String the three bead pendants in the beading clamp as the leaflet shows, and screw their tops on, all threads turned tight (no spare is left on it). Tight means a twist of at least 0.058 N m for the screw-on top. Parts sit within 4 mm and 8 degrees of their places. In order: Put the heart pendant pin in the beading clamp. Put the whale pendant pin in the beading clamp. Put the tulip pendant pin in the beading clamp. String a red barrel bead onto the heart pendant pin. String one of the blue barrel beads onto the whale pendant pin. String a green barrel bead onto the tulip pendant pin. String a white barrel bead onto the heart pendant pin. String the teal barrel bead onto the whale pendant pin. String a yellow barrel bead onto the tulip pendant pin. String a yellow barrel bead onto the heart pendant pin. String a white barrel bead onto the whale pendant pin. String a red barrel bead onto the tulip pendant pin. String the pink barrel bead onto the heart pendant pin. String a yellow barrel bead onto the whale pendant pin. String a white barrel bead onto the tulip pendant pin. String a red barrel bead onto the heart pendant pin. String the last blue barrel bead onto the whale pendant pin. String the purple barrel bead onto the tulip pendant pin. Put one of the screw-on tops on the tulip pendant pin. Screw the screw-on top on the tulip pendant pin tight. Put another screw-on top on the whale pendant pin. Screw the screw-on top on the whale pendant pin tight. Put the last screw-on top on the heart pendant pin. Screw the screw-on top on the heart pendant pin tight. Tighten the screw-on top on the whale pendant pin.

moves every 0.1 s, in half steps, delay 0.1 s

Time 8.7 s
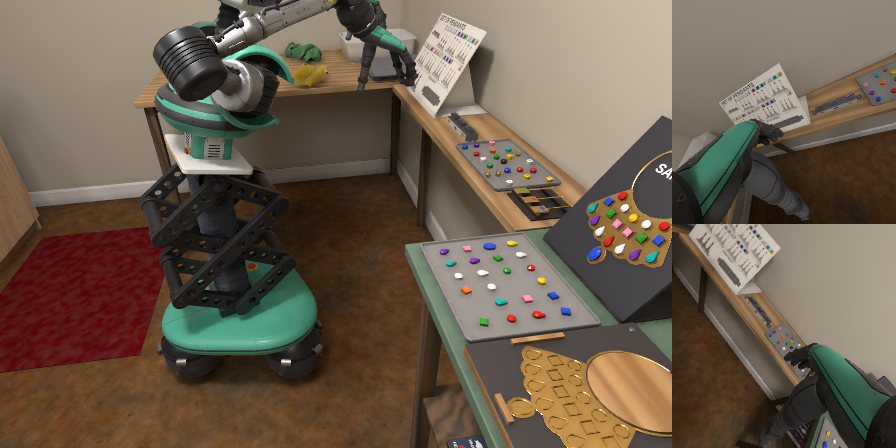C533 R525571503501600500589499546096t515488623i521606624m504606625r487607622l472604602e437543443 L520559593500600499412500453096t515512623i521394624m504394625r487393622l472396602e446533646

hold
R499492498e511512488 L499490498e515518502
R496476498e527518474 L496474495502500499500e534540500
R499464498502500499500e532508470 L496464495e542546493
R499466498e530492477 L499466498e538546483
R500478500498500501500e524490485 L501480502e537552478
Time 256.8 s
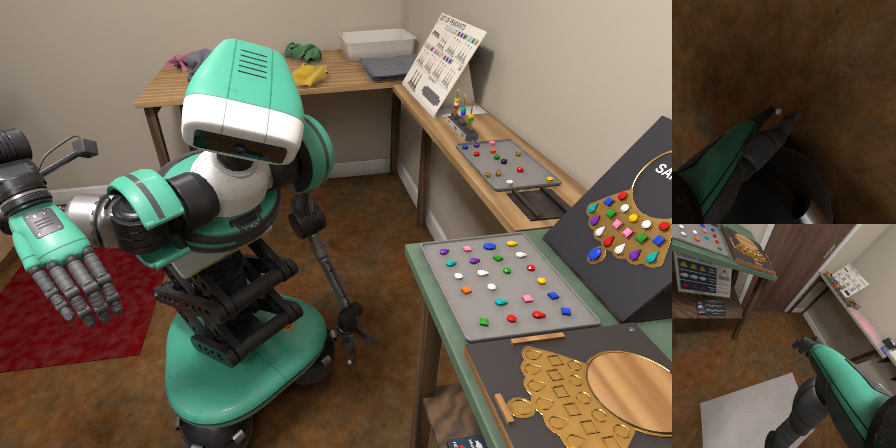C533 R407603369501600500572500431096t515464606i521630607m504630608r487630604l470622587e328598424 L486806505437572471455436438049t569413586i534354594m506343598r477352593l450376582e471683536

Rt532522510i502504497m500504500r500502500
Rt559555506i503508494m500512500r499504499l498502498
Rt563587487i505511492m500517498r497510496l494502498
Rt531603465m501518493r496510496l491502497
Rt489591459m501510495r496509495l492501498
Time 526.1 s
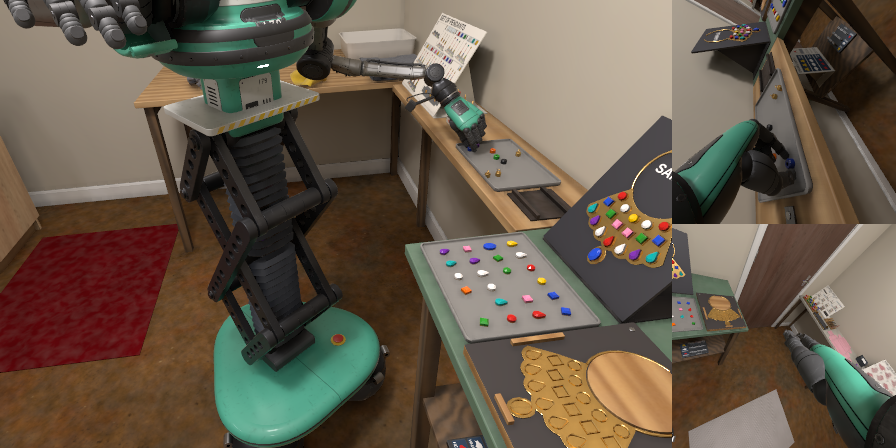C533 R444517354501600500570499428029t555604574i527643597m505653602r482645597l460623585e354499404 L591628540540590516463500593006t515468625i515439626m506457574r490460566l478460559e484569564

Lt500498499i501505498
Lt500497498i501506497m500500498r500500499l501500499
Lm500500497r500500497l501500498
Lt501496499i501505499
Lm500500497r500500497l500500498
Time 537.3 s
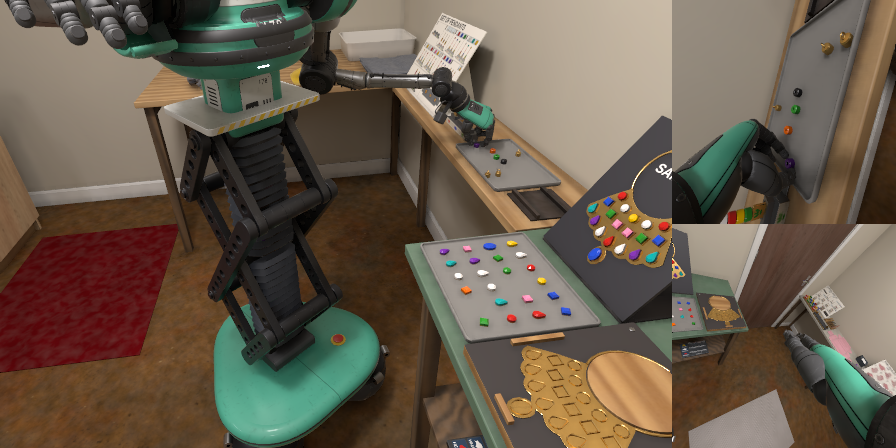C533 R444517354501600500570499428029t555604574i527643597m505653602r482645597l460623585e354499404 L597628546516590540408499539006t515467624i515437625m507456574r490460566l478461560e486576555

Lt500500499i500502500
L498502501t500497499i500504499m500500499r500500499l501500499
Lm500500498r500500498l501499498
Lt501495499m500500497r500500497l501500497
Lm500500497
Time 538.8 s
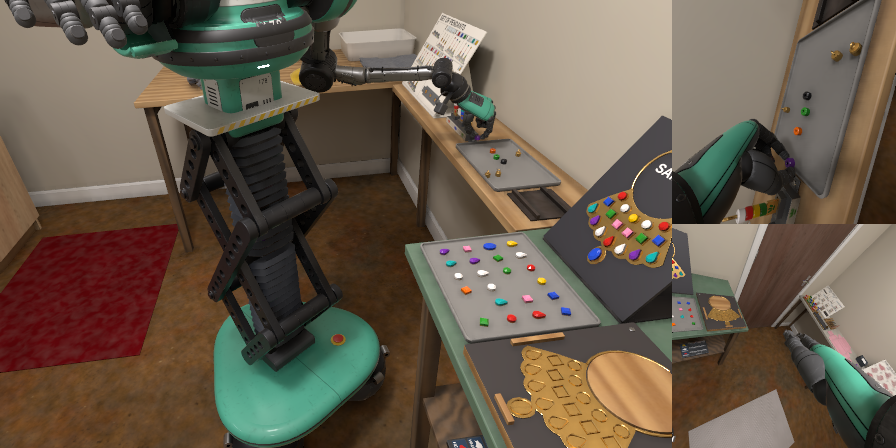C533 R444517354501600500570499428029t555604574i527643597m505653602r482645597l460623585e354499404 L597622546516590540408499539004t515466624i516439625m507456570r490459562l479460556e486575557

hold
L499484508500510500500
L499466517500520500500
L498454523500528500500
L497448527499532498500
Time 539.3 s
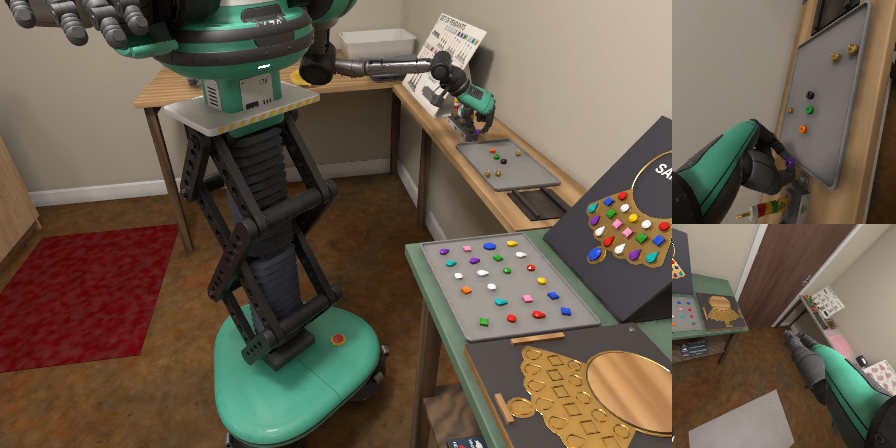C533 R444517354501600500570500428029t555604574i527643597m505653602r482645597l460623585e354499404 L597616549521590538414499551004t515466624i516439625m507456570r490459562l479460556e486569565

L497444527497534500500i500503499r500500499
L497444527498536501500e500448545
L500446527500536500500e499474520
L499448530500534500500e498494504
L498458531500532500500e504502499
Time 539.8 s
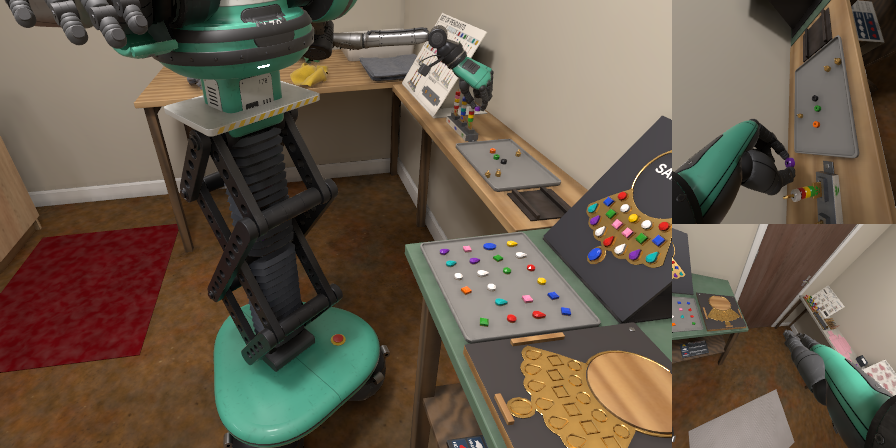C533 R444517354501600500570499428029t555604574i527643597m505653602r482645597l460623585e354499404 L597601556532590528435499576004t515466624i515439625m507456570r491459561l479461556e485558574

L498470531498534501500e510504499
L499484533498534501500e515496505
L500496534500534500500
L499504530500524500500
L498506523500514500500
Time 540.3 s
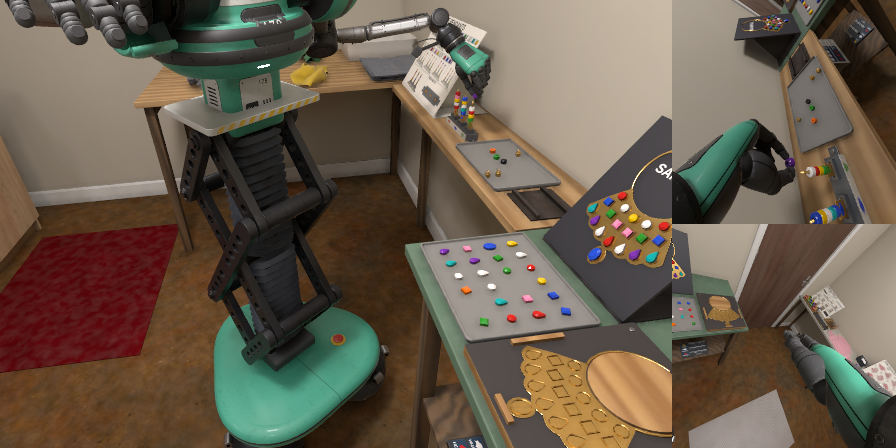C533 R444517354501600500570499428029t555604574i527643597m505653602r482645597l460623585e354499404 L597597564539590517460500592004t515466624i515439625m507456570r491459561l479461556e488557576

L498506513
L500504506500502500500
L500502503
hold
hold
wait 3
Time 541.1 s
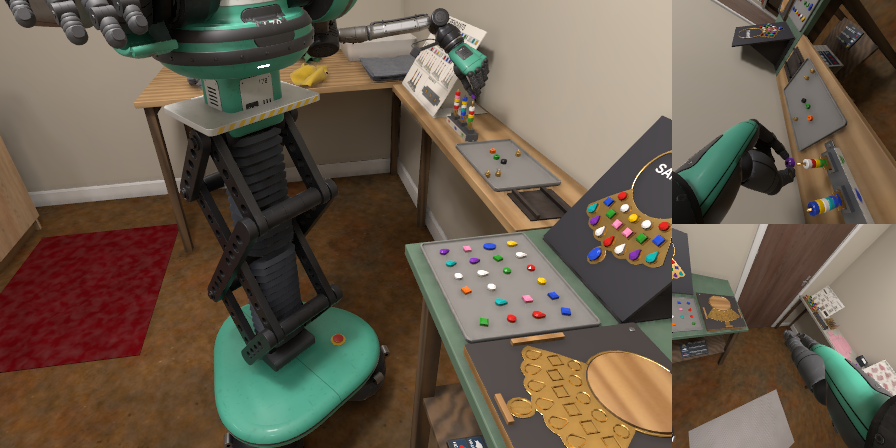C533 R444517354501600500570499428029t555604574i527643597m505653602r482645597l460623585e354499404 L596598566540590516462500593004t515466624i515439625m507456570r491459561l479461556e488557576

hold
L500506503501502502500
L500514506503502500500
L500516503
L500512500
L500506500
hold
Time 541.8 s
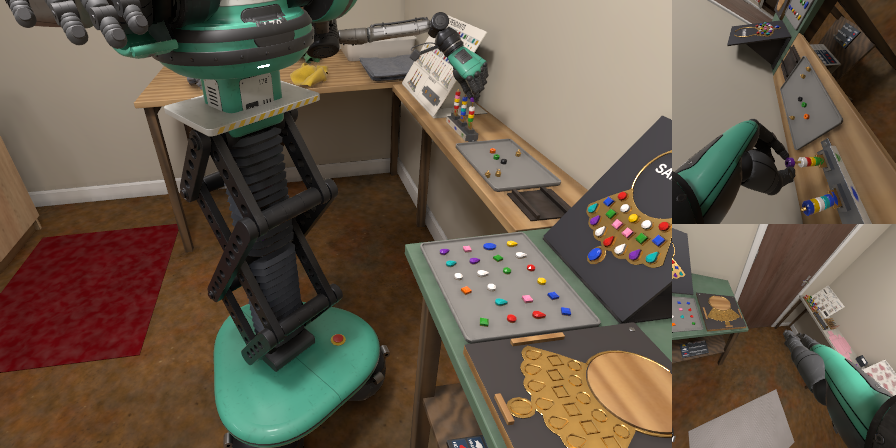C533 R444517354501600500570499428029t555604574i527643597m505653602r482645597l460623585e354499404 L596601566540590516463499593004t515466624i515439625m507456570r491459561l479461556e489558575

hold
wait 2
L500508500
L500516500
L500516500
L502512499t501497500i500503500
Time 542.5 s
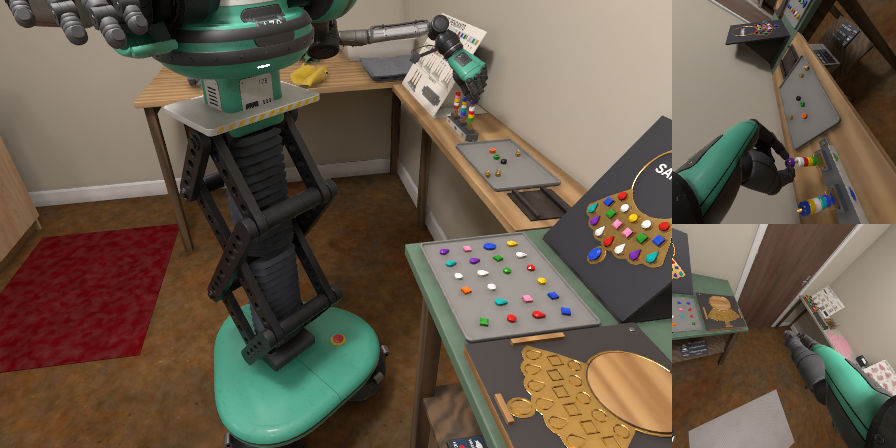C533 R444517354501600500570499428029t555604574i527643597m505653602r482645597l460623585e354499404 L596604566540590517463499593004t515466624i515439625m507456570r491459561l479461556e489559575

Lt500499500i500501500
L500502500t500501500i500499500
Lt500502500
Lt500502500i500498500
Lt500503500i500497500
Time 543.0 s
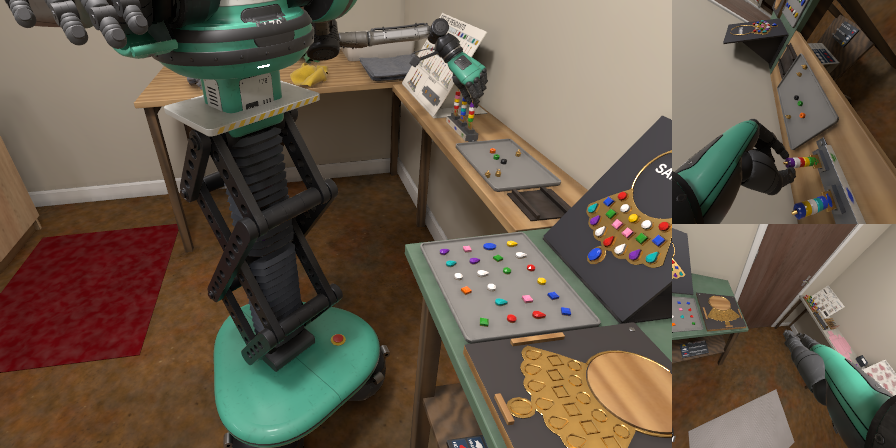C533 R444517354501600500570499428029t555604574i527643597m505653602r482645597l460623585e354499404 L596605566540590517463499593006t515468624i515438625m507456570r491459561l479461556e489559574

hold
Lt500503500m500500502r500500502l500500502
hold
Lr500501503
L500496500m499500502r500500502l500500502
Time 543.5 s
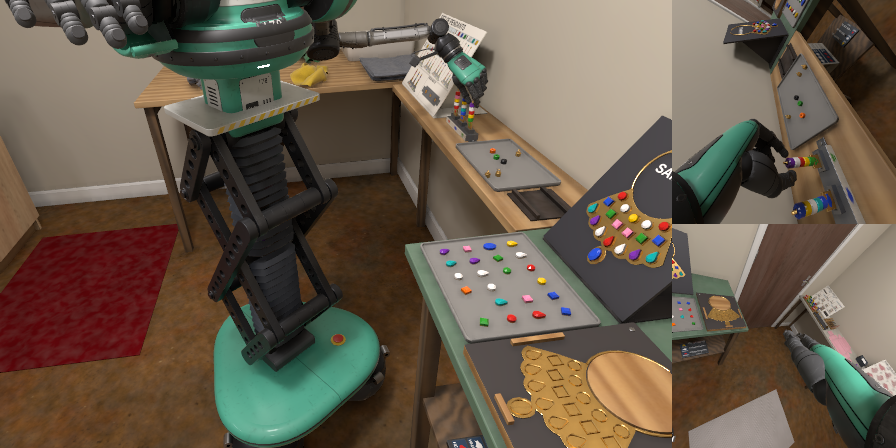C533 R444517354501600500570499428029t555604574i527643597m505653602r482645597l460623585e354499404 L596605566540590517463499593011t515472625i515435625m507456571r491459564l479461558e489559574

L500482500m499500502r499500502
L500468497
L502460485m500500502r500500501
L503460473
L504472468
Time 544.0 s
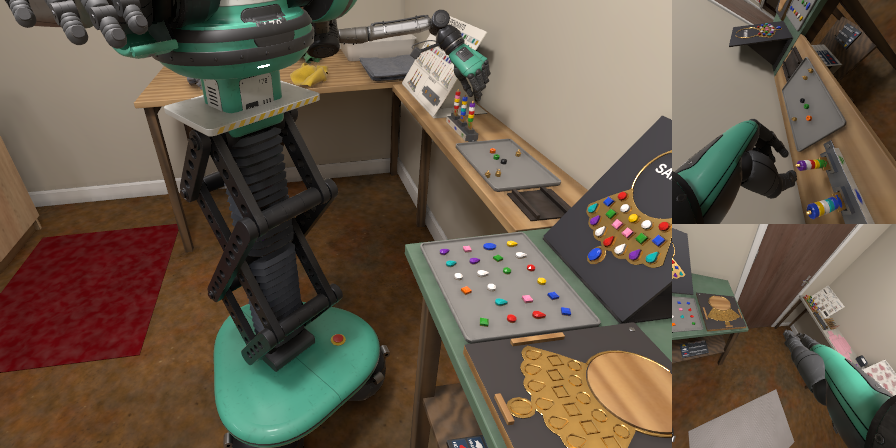C533 R444517354501600500570499428029t555604574i527643597m505653602r482645597l460623585e354499404 L597597563540590517463499593011t515472624i516434625m506457574r490460566l478461559e489557576

L504486468
L503496479
hold
hold
hold
Lt500501500i499498500
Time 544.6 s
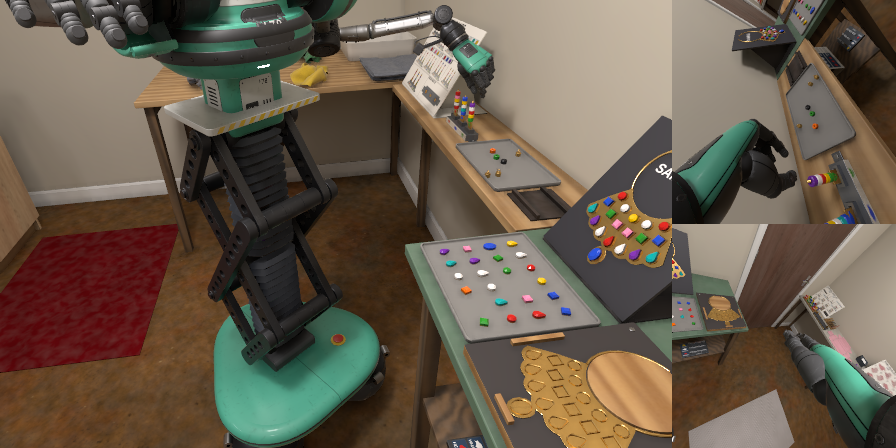C533 R444517354501600500570499428029t555604574i527643597m505653602r482645597l460623585e354499404 L597595559540590517463499593011t515472624i516434625m506457574r490460566l478461559e489557576

Lt500510502i500488502m500499511r499500503l500501501
Lt500524502i500476502m499491532r499499525l502504513
Lt500534499i503467499m497462547r497474551l499491538
Lt500531497m497441539r495447552l495458547
Li502483497m499447519r498436530l491433529
Li504492498r500456506l492446507
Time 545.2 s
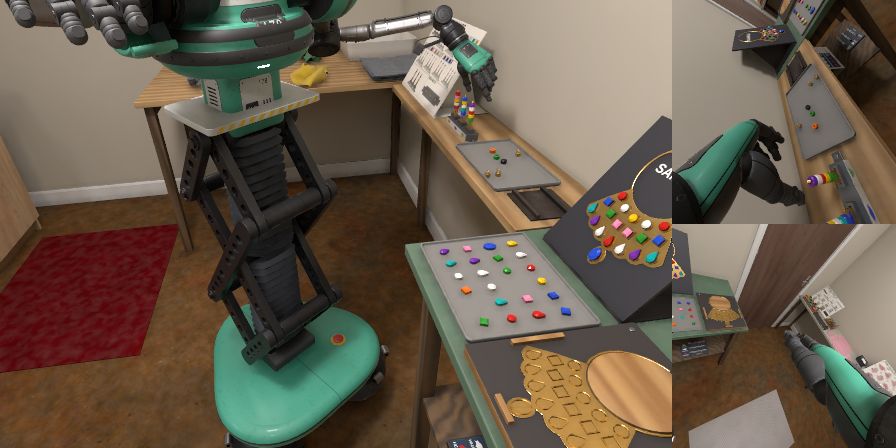C533 R444517354501600500570499428029t555604574i527643597m505653602r482645597l460623585e354499404 L597595559540590517463499593086t515507624i518400626m503412626r486425622l476440606e489557576

Lm501490499l499476496
Lr501494498l501493497
Ll501495497
Lm500499500
hold
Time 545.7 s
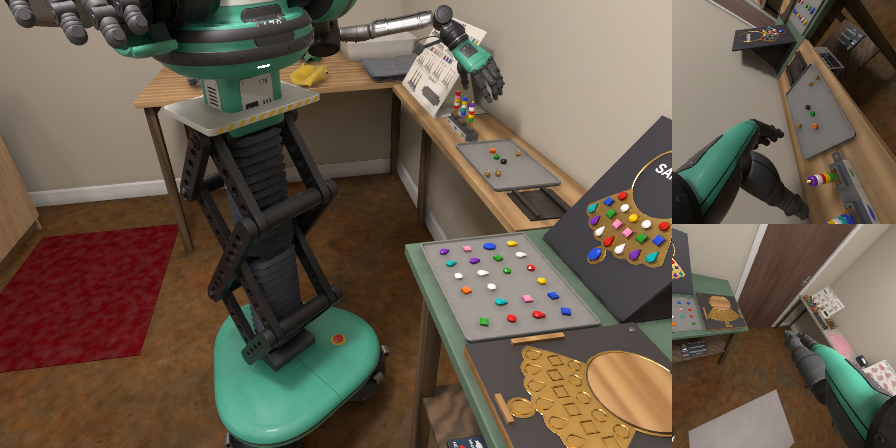C533 R444517354501600500570499428029t555604574i527643597m505653602r482645597l460623585e354499404 L597595559540590517463499593096t515512623i521396625m504394626r488394621l472397603e489557576

hold
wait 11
L501504483497494503500t500493502i500502501m500502500r500503500l500502501
L501512462494488505500t500488502i500508501m500508500r500509500l500507503
L504522441491480511500t500485501i500511501m500512500r500513500l500510505
L505528427489474512500t500489500i500511500m500511500r500513500l500511504
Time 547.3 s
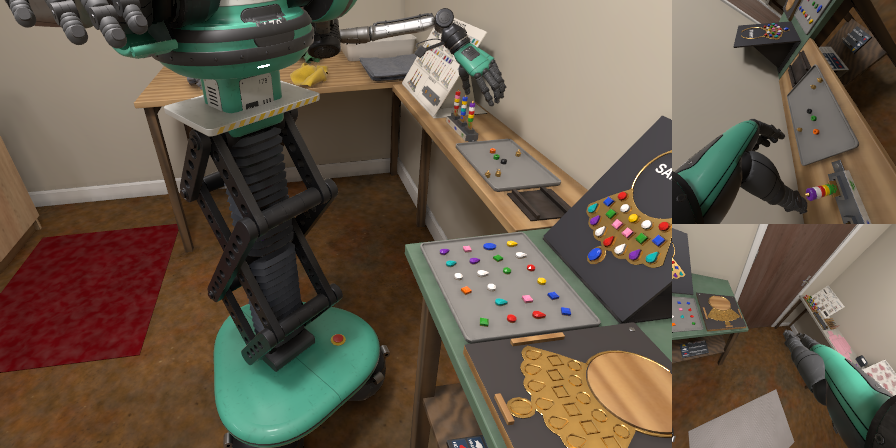C533 R444517354501600500570499428029t555604574i527643597m505653602r482645597l460623585e354499404 L597598552534593516455501589084t515501625i521404626m504401626r488402621l473405607e490559575

L506528418486472512500t500492499i500509499m500511500r500513500l500512502
L504530417486472512500t500490500i500509500m500512500r500513500l500511501
L503530415488472513500t500487500i500510500m500512500r500512500l500512500
L503530415488472513500t500488500i500512500m500512500r500512500l500511500
L503530418485472513500t500490500i500511500m500512500r500512500l500511500
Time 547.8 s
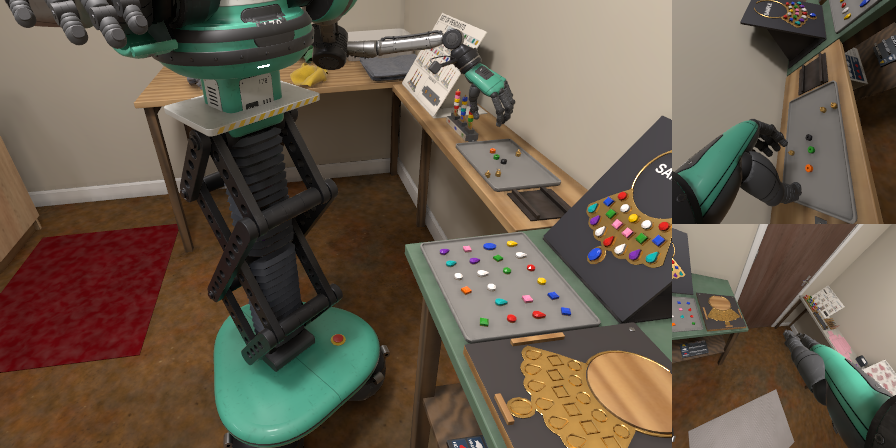C533 R444517354501600500570499428029t555604574i527643597m505653602r482645597l460623585e354499404 L598607529518598512433503574050t515484625i521420626m504419626r488422621l472424609e496566569

L503530418485472513500t500491500i500512500m500512500r500512500l500505500
L503530418488472513500t500491500i500511500m500512500r500505500l500505500
L504530419488472513500t500497500i500507500m500506500r500504500
L504534425488474513500t500496500i500504500m500504500r500502500l500502500
L503538434488476510500t500497499i500503499m500501499
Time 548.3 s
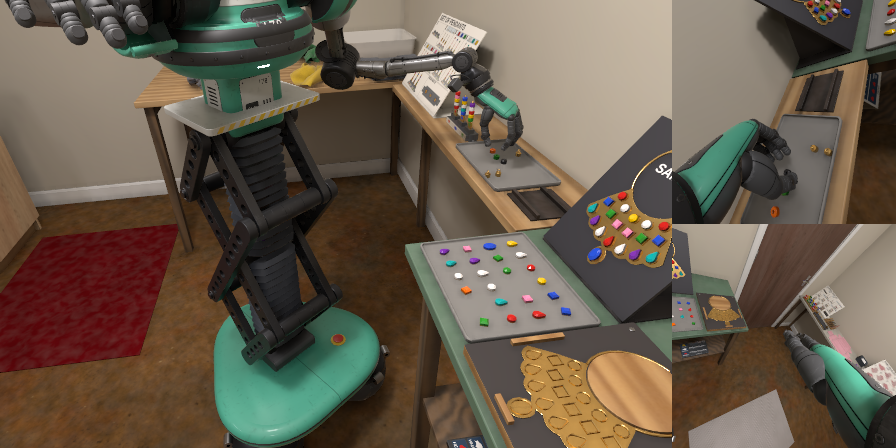C533 R444517354501600500570499428029t555604574i527643597m505653602r482645597l460623585e354499404 L599616507503600503415501553027t515475625i521434626m504433626r488433621l472432609e502576555

L503532458494486505500t500496499m500502499
L501522483498494501500t500498500i500500499m500501500
L499512496i500499500
hold
L500500500
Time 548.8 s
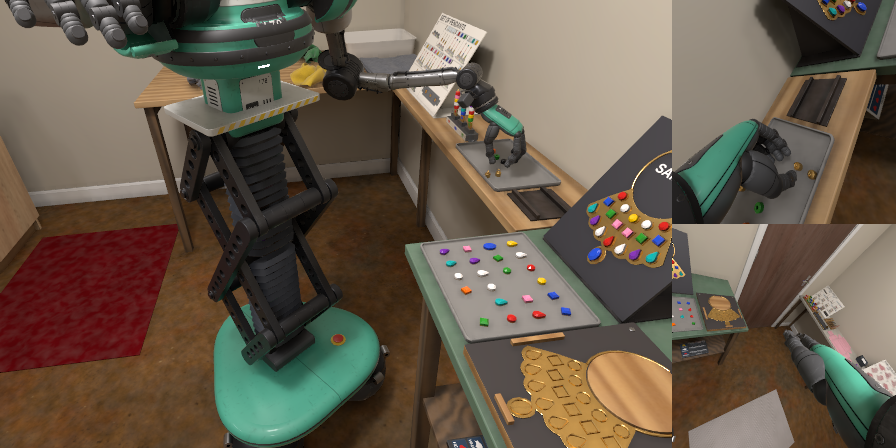C533 R444517354501600500570499428029t555604574i527643597m505653602r482645597l460623585e354499404 L599621501500600500412500547022t515472624i521435625m504435625r488434621l472432609e502579550

hold
hold
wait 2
L498514501
L498526501
L498528501
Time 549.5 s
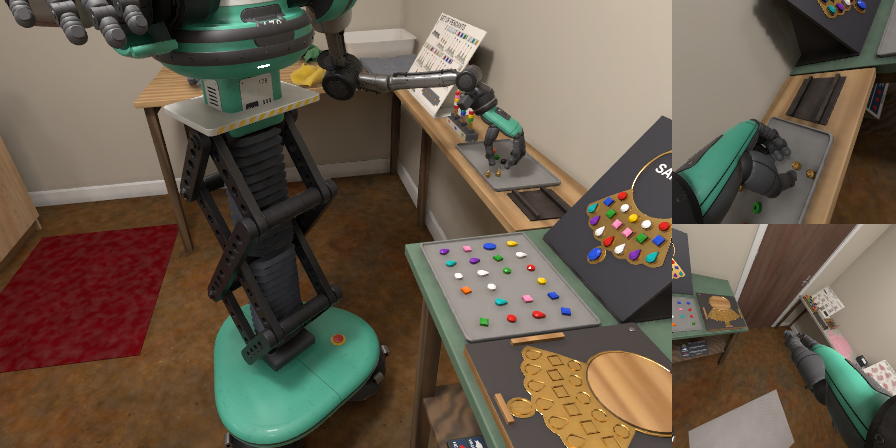C533 R444517354501600500570499428029t555604574i527643597m505653602r482645597l460623585e354499404 L599624501500600500412500547022t515472624i521435625m504435625r488434621l472432609e502579550

L500524503
L500516500
L500508500
L500502500
hold
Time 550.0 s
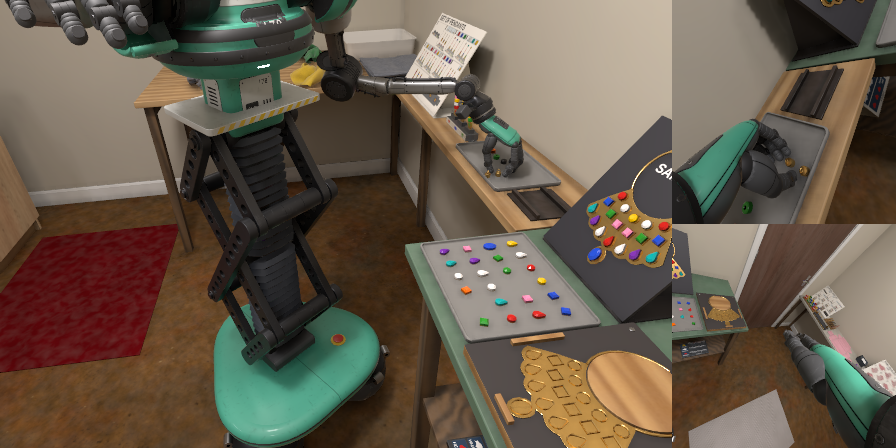C533 R444517354501600500570499428029t555604574i527643597m505653602r482645597l460623585e354499404 L599628502501600500412500547022t515471624i521435625m504435625r488434621l472432609e501580549

Lt500497500i500501501m500503500r500502500l500503500
Lt500495500i500504501m500505500r500505500l500505500
Lt500495500i500504500m500505500l500505500
Lt500495500i500507500m500506500r500505500l500506500
Lt500495500i500507500m500506500r500505500l500506500
Lt500495500i500506500m500506500r500505500l500506500
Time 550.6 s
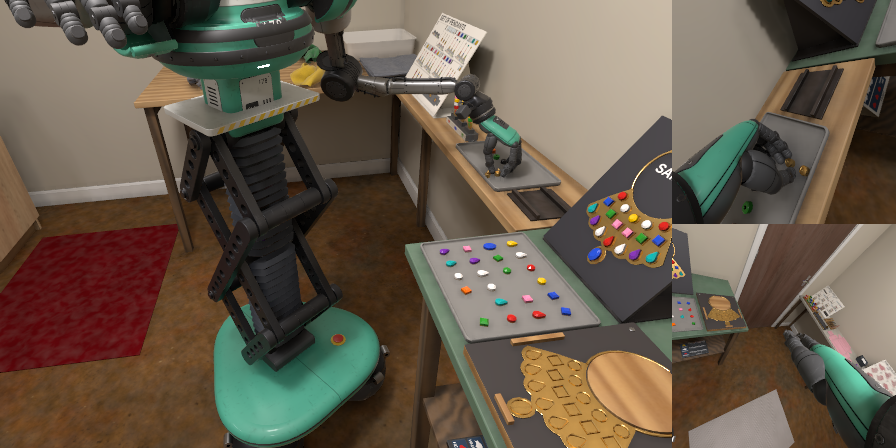C533 R444517354501600500570499428029t555604574i527643597m505653602r482645597l460623585e354499404 L599628502501600500412500547010t515466625i521440626m504442626r488440621l472440609e501580549

Lt500499499i500501499m500506499r500505500l501506500
Lt500497499i500503499m500503500r500505500l501506500
Lt501493498i500507498m500500499r500507500l500505500
Lt501491498
hold
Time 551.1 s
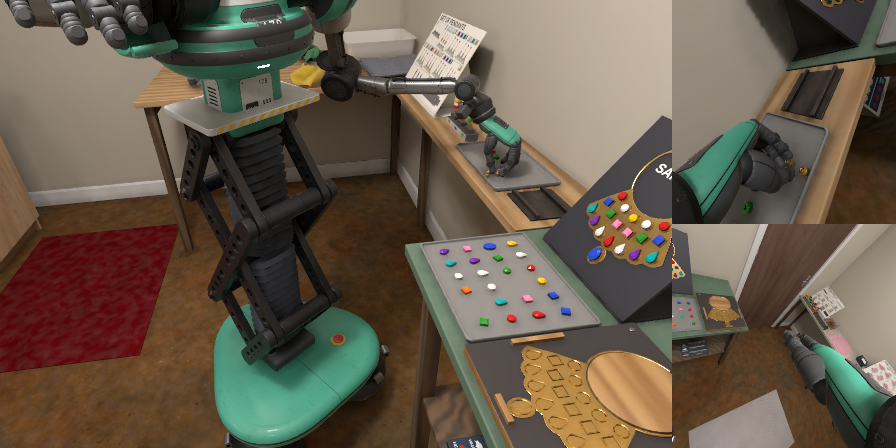C533 R444517354501600500570499428029t555604574i527643597m505653602r482645597l460623585e354499404 L599628502501600500412501547006t514465625i522442626m504447625r488449622l472448610e501580549

Li499507498
hold
Lt503493498
L501498502
L501482504
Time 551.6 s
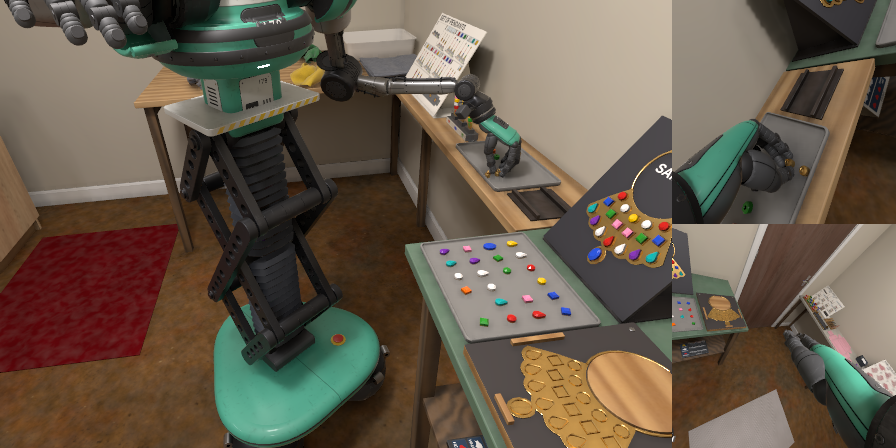C533 R444517354501600500570499428029t555604574i527643597m505653602r482645597l460623585e354499404 L599628502500600500412500547006t514464625i521441627m504446624r488450622l472448610e501580550

L501464507
L500458516498490501500
L500462527498476501500
L499470538501468502500
L498474544501464502500
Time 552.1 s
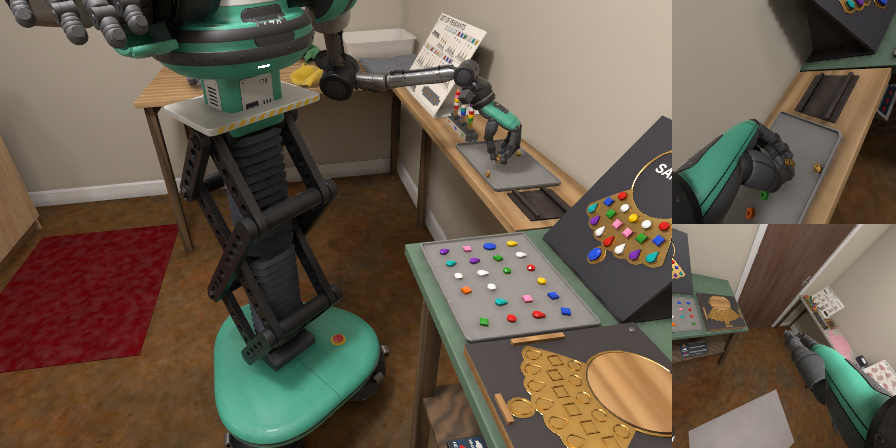C533 R444517354501600500570499428029t555604574i527643597m505653602r482645597l460623585e354499404 L599618507500600500406500533006t514464624i521441627m504446625r488450622l472448610e499580550

L498478547500462500500
L498480549500462500500
L498480549501462502500
L498478549501462502500
L498478549500462500500e496496511
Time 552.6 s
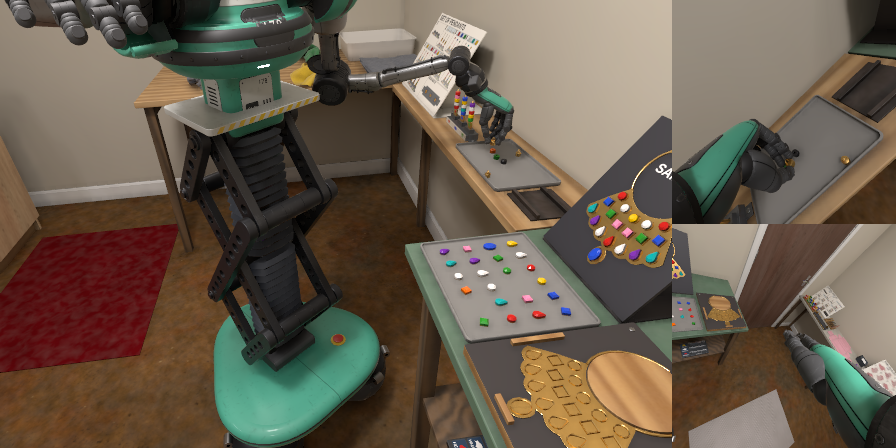C533 R444517354501600500570499428029t555604574i527643597m505653602r482645597l460623585e354499404 L598613521500600499400500498006t514464624i521441627m504446624r488450622l472448610e494582546

L499480548500464500500e501492520
L499480548501464502500e504498505
L499480548501462502500
L499478548501462502500
L498478549501462502500
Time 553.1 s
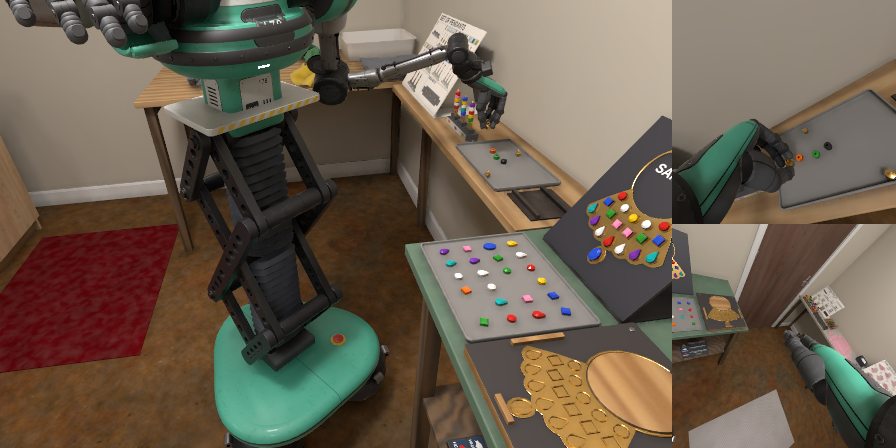C533 R444517354501600500570499428029t555604574i527643597m505653602r482645597l460623585e354499404 L597607534499600499407499463006t514464624i521441627m504446624r488450622l472448610e495582546

L498478549502462499500
L499480548502462499500
L499480548501462502500
L498480549501462502500t503494498i499508497
L498480549501464502500
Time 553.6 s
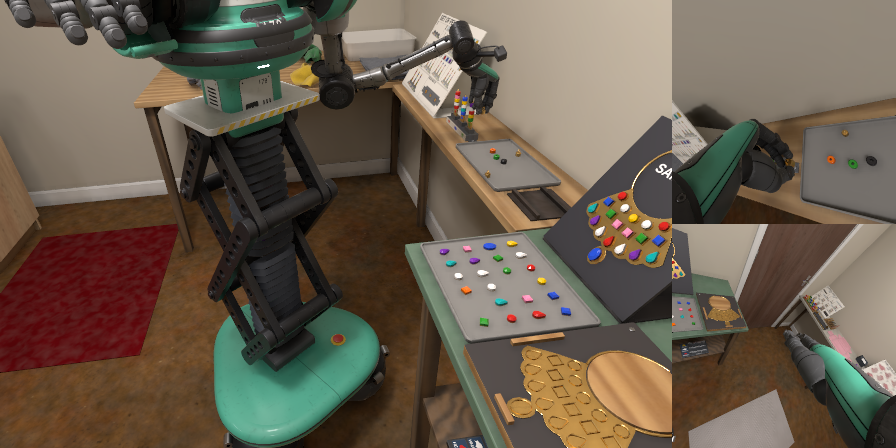C533 R444517354501600500570499428029t555604574i527643597m505653602r482645597l460623585e354499404 L597602548500600499426499433006t514465624i521441627m504446624r488450622l472448610e499583543

L499480551501462502500
L499482548501462502500e531502484
L498484547500462500500
L498490544500462500500
L500496540501464502500
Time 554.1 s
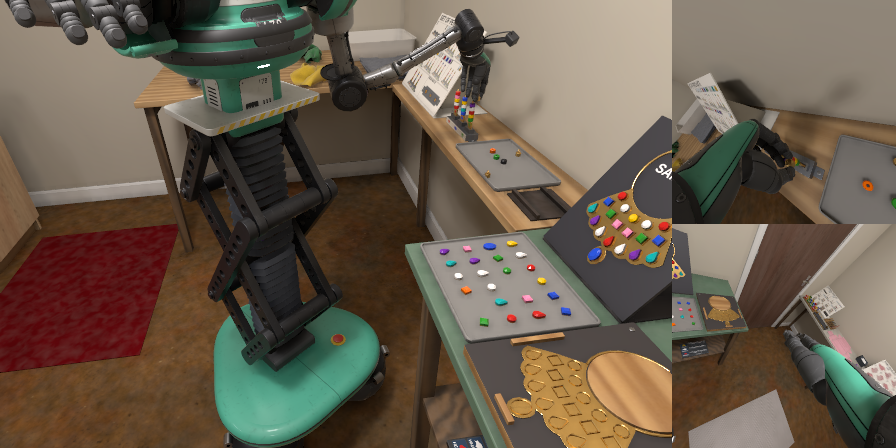C533 R444517354501600500570499428029t555604574i527643597m505653602r482645597l460623585e354499404 L596597561500600498455498411007t515465624i521442626m504446625r488450622l472448610e506583539

L500504534501474502500
L498508528501482502500
L499506517
hold
L498500501502498499500
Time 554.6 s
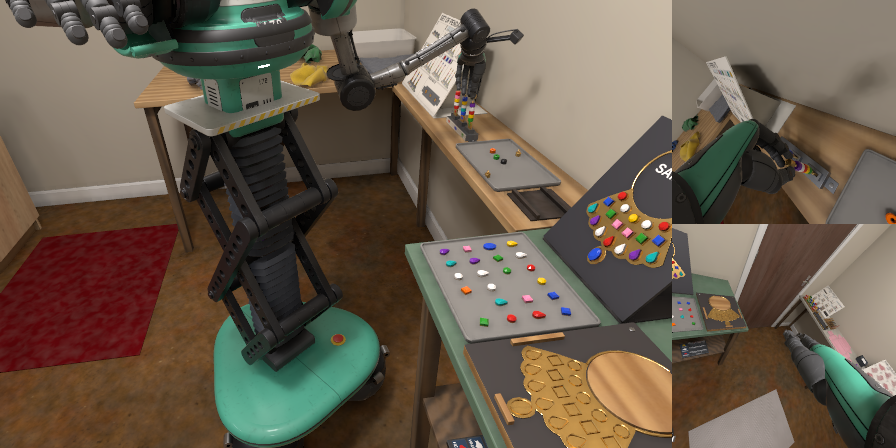C533 R444517354501600500570499428029t555604574i527643597m505653602r482645597l460623585e354499404 L596599567499600499468498405007t515465624i521442626m504446624r488450622l472448610e509583539

hold
L500500500500500500500
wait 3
L498502501
L497506503
L498506501
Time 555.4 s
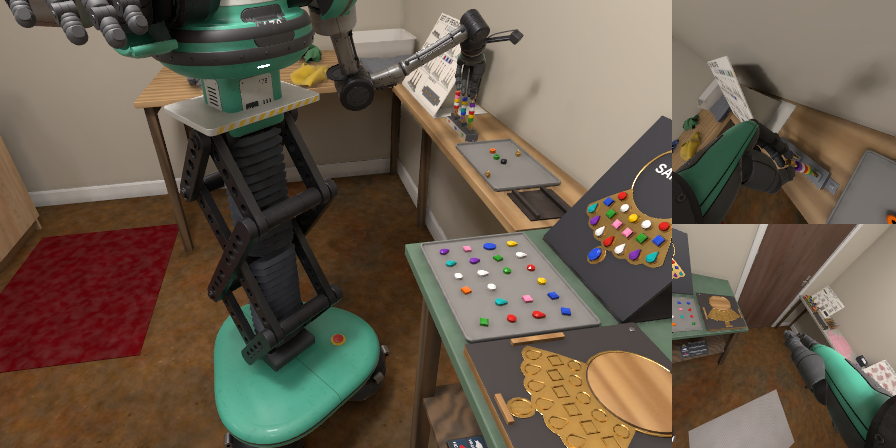C533 R444517354501600500570500428029t555604574i527643597m505653602r482645597l460623585e354499404 L596599567500600499469499405007t515465624i521442626m504446624r488450622l472448610e509583538

hold
hold
L500500500
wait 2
L500502500
hold
L498504501
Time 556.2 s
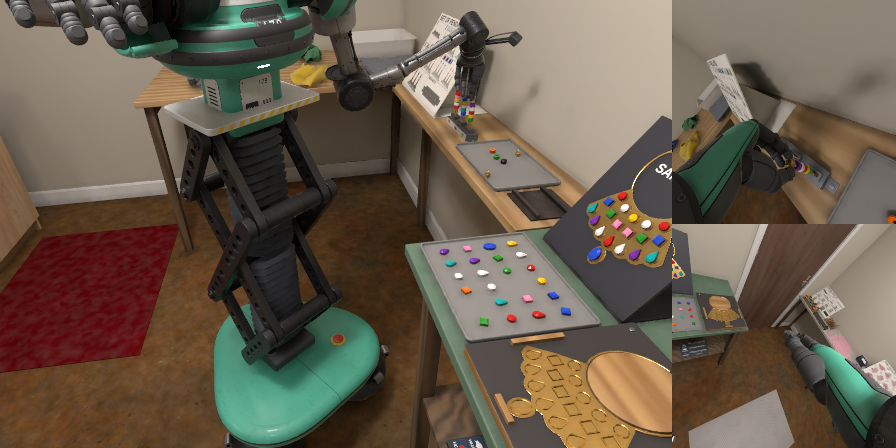C533 R444517354501600500570499428029t555604574i527643597m505653602r482645597l460623585e354499404 L596600567500600499469499405007t515465624i521442626m504446624r488450622l472448610e508583538

L498506501
L500506500
L500504500
L500502500
hold
